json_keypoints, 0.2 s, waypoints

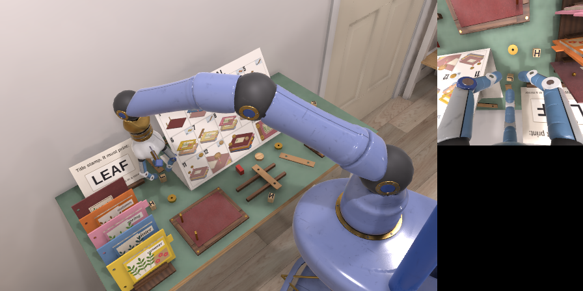R 617 162 111, -6 -8 -99, 84 53 -10, 34, tips 0 -25 147, 22 12 147, -22 12 147. Base. Camera 44 602 908, 43 -55 -72, -83 -55 -8
{"arm": {"points": [624.9, 171.9, 230.5, 594.6, 147.8, 113.8, 640.0, 176.5, 108.6], "thumb": [0.0, -25.0, 146.7], "index": [21.7, 12.3, 146.8], "middle": [-21.8, 12.3, 146.6]}, "base": [0.0, 0.0, 0.000]}

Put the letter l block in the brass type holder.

{"arm": {"points": [650.4, 168.1, 211.4, 620.7, 144.4, 94.3, 667.3, 172.0, 89.6], "thumb": [0.0, -25.4, 147.0], "index": [21.8, 12.2, 146.9], "middle": [-22.4, 12.2, 146.9]}, "base": [0.0, 0.1, 0.000]}
